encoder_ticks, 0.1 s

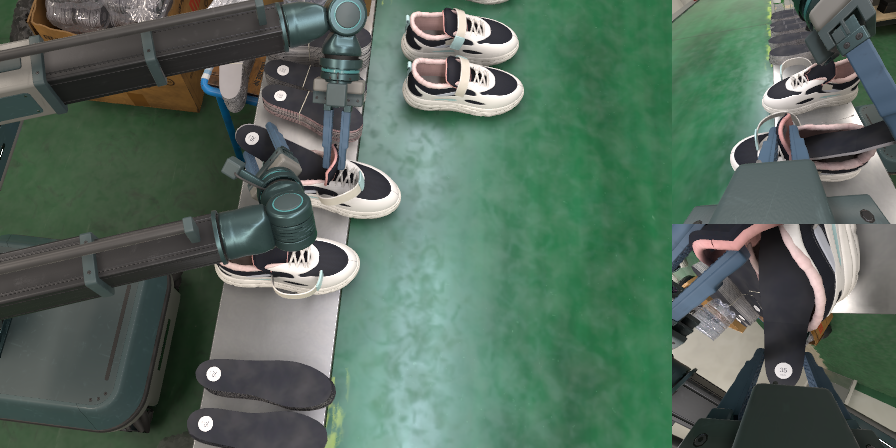R joints -21 139 142 57 -95 49, 600 250 142, -37 75 -54, -56 -65 -51, 52. L joints 21 140 176 50 -105 -106, 726 241 122, 2 -78 -62, -100 1 -5, 14. Torso joints 532. Camera 789 -225 1087, -4 34 -94, 99 12 0
1813,139,142,2698,971,2609,52,2286,140,176,2614,856,841,14,532

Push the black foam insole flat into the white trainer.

1814,144,147,2701,941,2591,48,2285,140,176,2614,855,841,10,532
